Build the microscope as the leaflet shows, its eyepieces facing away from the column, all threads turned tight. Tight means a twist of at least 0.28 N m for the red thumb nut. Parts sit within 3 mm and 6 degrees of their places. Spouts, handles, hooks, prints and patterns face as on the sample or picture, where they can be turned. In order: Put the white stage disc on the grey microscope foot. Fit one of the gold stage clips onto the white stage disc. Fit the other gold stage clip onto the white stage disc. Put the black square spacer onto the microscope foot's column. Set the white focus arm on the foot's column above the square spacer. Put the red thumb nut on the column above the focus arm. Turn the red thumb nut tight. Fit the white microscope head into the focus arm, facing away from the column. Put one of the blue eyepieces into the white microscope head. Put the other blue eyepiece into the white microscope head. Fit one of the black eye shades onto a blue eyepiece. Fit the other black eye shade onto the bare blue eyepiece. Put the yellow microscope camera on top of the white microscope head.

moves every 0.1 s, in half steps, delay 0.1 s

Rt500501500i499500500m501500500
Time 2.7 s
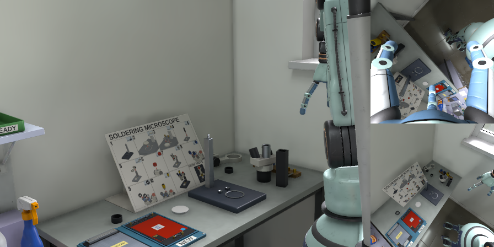C514 R611587615501600500462501407142t500418647i571541647m429541647e590496537

R488502498t500512500i490494500m510494500
R471504493
R443508487t500510499i491495499m509495499
R420510481t500507499i491495499m509495499
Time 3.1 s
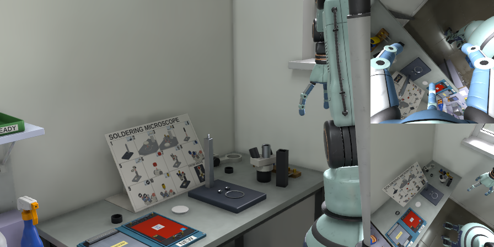C514 R607588614502600500462501407126t500429647i561535647m439535647e589496536

R404512477t500506500i490495500m510495500
R398514475t500505500i490494500m510494500
R397514472t500506500i489494500m511494500
R397514468t500507500i490494500m510494500
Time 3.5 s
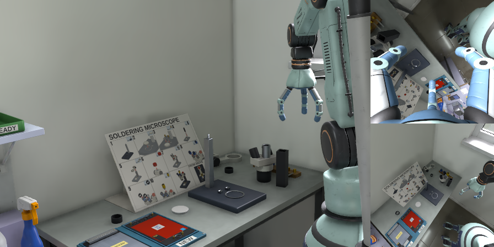C514 R584591608502600500462501407100t500438646i548528647m452528647e586495529

R399514466t500508500i490494500m510494500
R396514463t500509500i490494500m510494500
R399514462t500509500i490494500m510494500
R400514458t500509500i490494500m510494500
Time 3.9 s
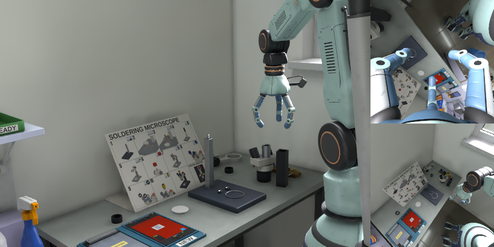C514 R562594601502600500462501407075t500448646i536521647m464521647e585495527

R402516455t500511500i495497500m505497500
R404516453t500512500i496497500m504497500
R405516452t500512500i496498500m504498500
R406514450t500503499i494496498m506496498
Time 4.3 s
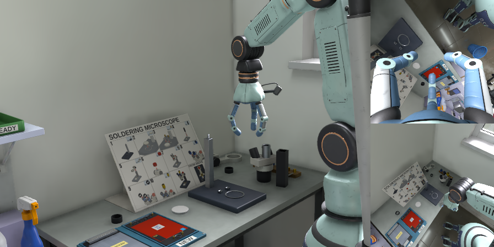C514 R541598591502600501462501407055t500462647i530517647m470517647e583496527

R407514446t500513496i479488492m521488492
R408516444t500505499i495497499m505497499
R410516443t500514497i487493495m513493495
R412514439t500497502i511506504m489506504
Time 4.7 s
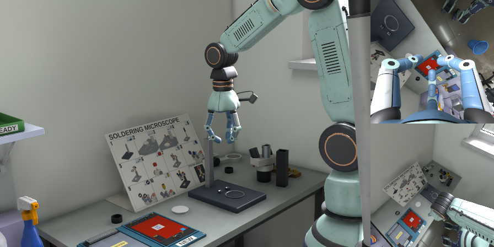C514 R524601581502600501462501407032t500471644i518510643m482510643e579496529

R412514437
R414516433
R416516432
R417516430499498504500
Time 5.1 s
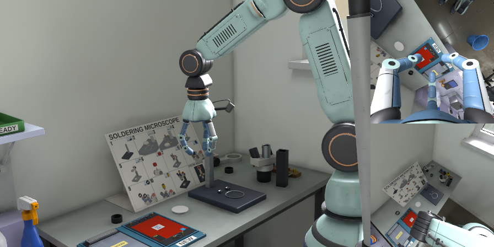C514 R503604565502600501462501407047t500468646i527515646m473515646e569499531

R421516432
R428514437
R439510447
R456508462
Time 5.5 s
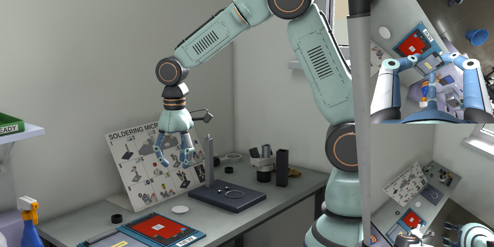C514 R488607552501600501463501407048t500468646i528516646m472516646e560502530

R478504479
R492502493
hold
hold
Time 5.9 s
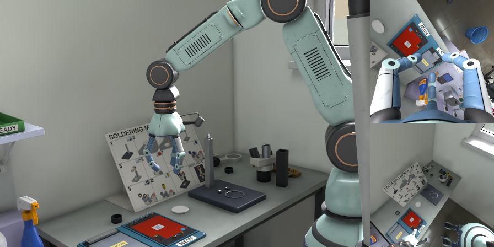C514 R485607549500600500463500407048t500468646i528516646m472516646e558503530

R500500500
B500499500
B502495500
B503491500
B505486500
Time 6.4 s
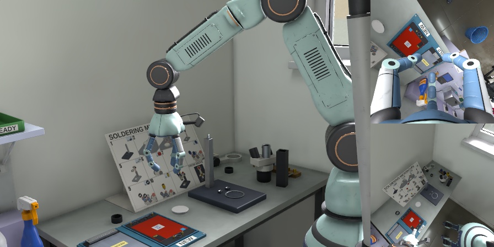C514 R485607550500600500463500407048t500468646i528516646m472516646e558503532

B506481500
B507477500
B509473500
B510470500
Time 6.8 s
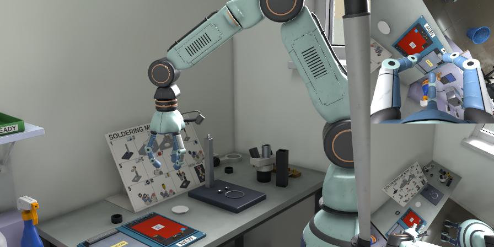C514 R485607557500600500463500407048t500468646i528516646m472516646e558503539

B510468500
B511466500
B512464500
B513462500
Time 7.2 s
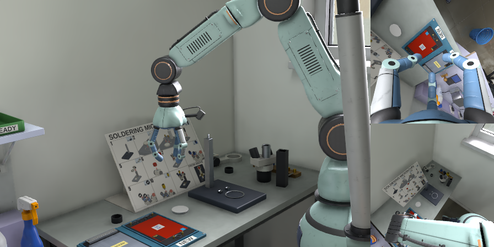C514 R486607574500600500463500407048t500468646i528516646m472516646e560503557

B512462499
B512462499
B512463500
B512464500
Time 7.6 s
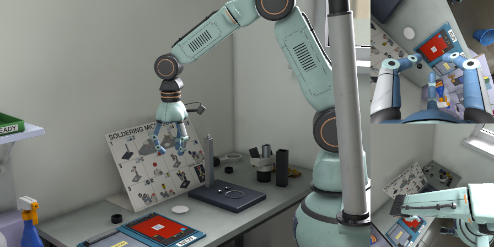C514 R488607591500600500463500407048t500468646i528516646m472516646e561503575

B511467500
B510469500
B509472500
B508476500
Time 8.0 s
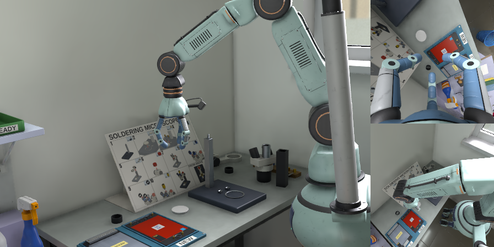C514 R488607605500600500463500407048t500468646i528516646m472516646e561503586

B507480500
B506483500
B504487500
B502492500
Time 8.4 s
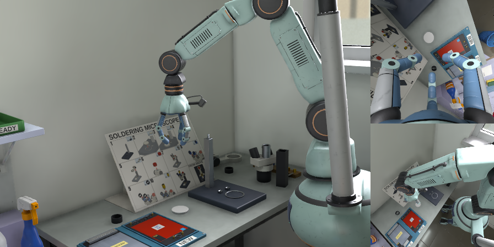C514 R489607615500600500463500407048t500468646i528516646m472516646e562503597

hold
hold
hold
hold
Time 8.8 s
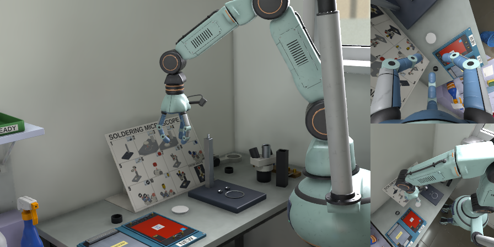C514 R489607616500600500463500407048t500468646i528516646m472516646e562503598

hold
R500502500
R503512499e500510500
R503528499e502528501
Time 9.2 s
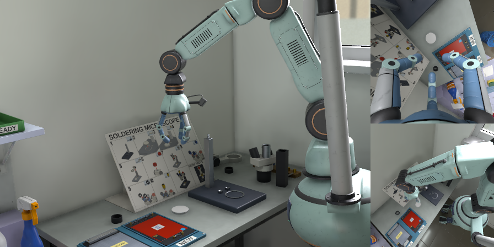C514 R489608617500600500463500407048t500468646i528516646m472516646e562504598

R504542500e502546501
R503548499500500500500e502554501
R500548500e500554500
R497542501e503548499
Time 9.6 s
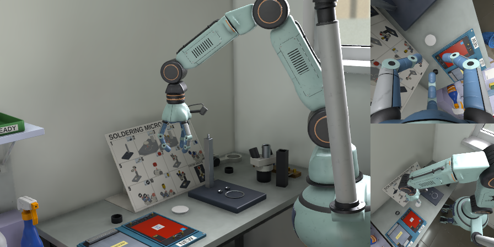C514 R490618616501600500463500407048t500468646i528516646m472516646e562515598

R497536501e503544499
R498538499e503544499
R498540499e502544501
R498538499e502542501
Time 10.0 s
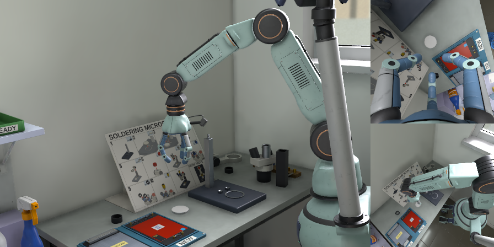C514 R489626616500600500463500407048t500468646i528516646m472516646e563524598

R499534502e504540500
R499522502e507534498
hold
hold
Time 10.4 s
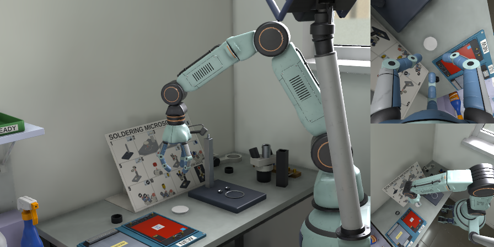C514 R489632617500600500463500407048t500468646i528516646m472516646e564531597

hold
hold
hold
R500520500
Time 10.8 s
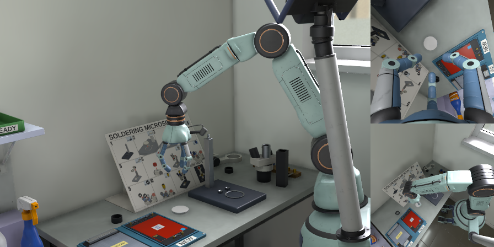C514 R489632617500600500463500407048t500468646i528516646m472516646e563531598

R499542502
R499564504
R499576504
R500568504499500502500
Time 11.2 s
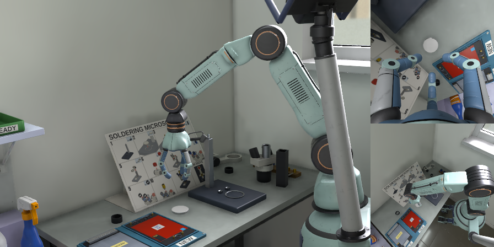C514 R489640617501600500463500407048t500468646i528516646m472516646e560533599

R500550504
R501532503
R500520500
R500510500502500501500
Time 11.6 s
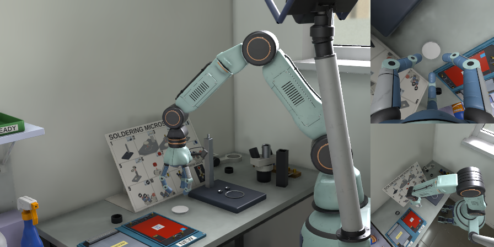C514 R489652618500600499463499407048t500468646i528516646m472516646e555537600

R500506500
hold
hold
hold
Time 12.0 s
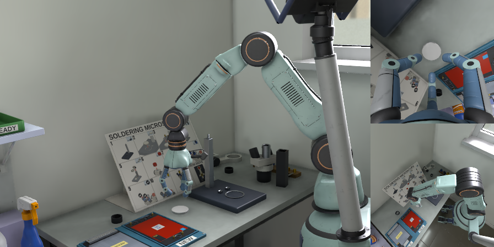C514 R489654618500600500463500407048t500468646i528516646m472516646e554537600

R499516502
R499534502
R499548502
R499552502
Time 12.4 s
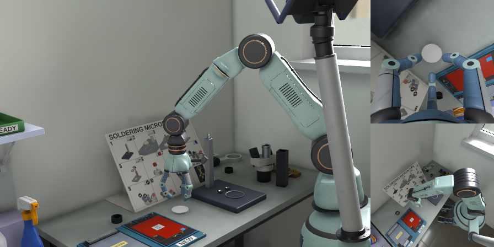C514 R489660618500600500463500407048t500468646i528516646m472516646e551539601

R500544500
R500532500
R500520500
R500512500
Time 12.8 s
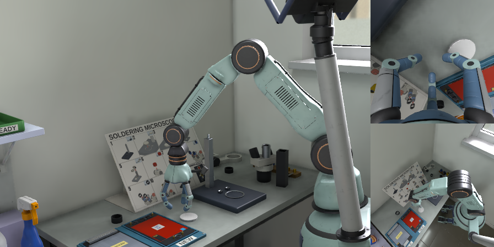C514 R489667618500600500463500407048t500468646i528516646m472516646e547543603

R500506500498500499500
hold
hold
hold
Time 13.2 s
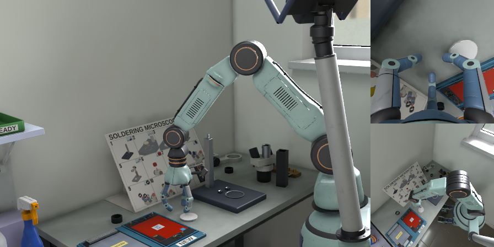C514 R489668618500600499463499407048t500468646i528516646m472516646e546543603

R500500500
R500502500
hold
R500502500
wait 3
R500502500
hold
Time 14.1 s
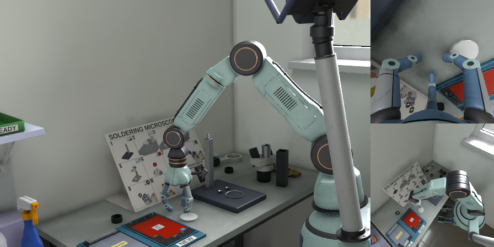C514 R489668618500600499463499407048t500468646i528516646m472516646e546544603

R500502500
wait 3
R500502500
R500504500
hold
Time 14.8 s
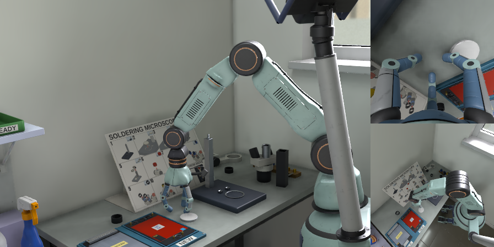C514 R489669618500600499463499407048t500468646i528516646m472516646e546544603

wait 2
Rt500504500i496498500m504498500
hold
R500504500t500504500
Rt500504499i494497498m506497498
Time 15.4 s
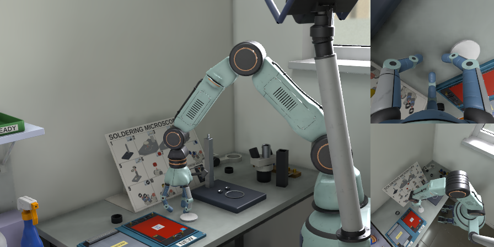C514 R489669618500600499463499407042t500471646i525514646m474514646e546544603

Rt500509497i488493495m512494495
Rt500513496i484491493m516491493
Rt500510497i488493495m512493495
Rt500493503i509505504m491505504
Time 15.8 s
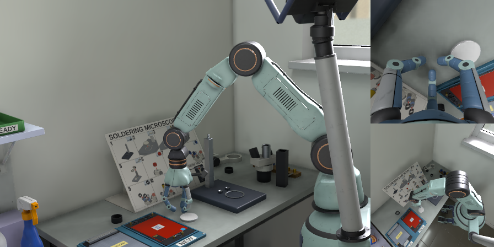C514 R489670618500600499463500407021t500480644i515508642m485509642e545544603

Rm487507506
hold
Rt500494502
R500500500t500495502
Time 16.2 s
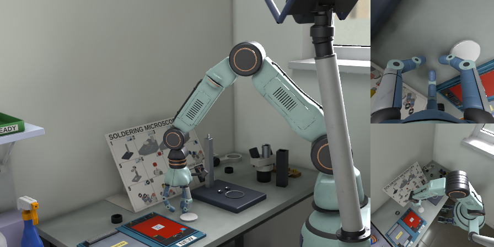C514 R489669618500600499463500407033t500476645i522512646m479512646e545544603

Rt500495502i502501501m498502501
hold
Rt500496501m499500500
Rt500496501
Rt500494501i502501500m498501500
R500490500t500490501i504503500m496503500
R500474500
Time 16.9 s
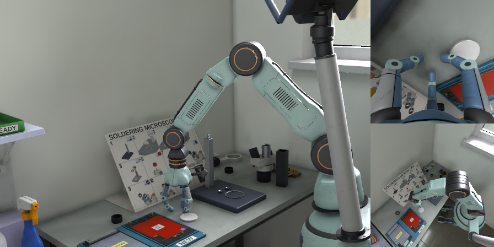C514 R489669618500600500463500407042t500470647i525514647m475514646e546544603

R503466493500504500500t500497499
R509466482500508500500t500503499
R518474464500518500500
R530486443500528500500
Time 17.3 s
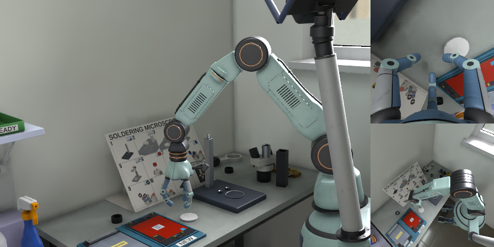C514 R490662616500600500459500409050t500466647i528516647m472516646e549540601

R531492441500528500500
R521496455500522500500
R513498471501514498500
R508498484501508498500
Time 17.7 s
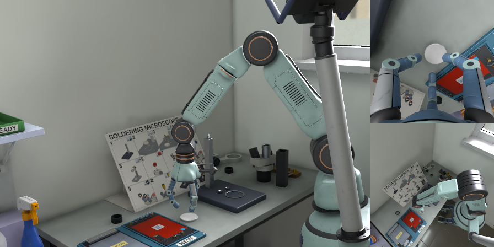C514 R495661604500600500442500419049t500467647i528516647m472516646e555536596

R505500491498504499500
R504500495
R501500498500502500500
hold
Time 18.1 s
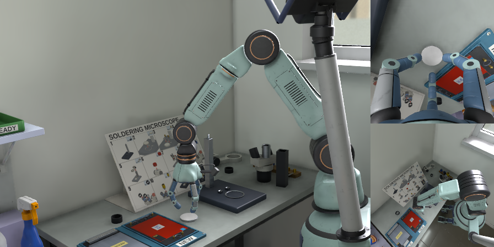C514 R496660603500600500440500420049t500467647i528516647m472516646e555535596

R500500500500500500500
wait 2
R497512501
R495526502
R495532502
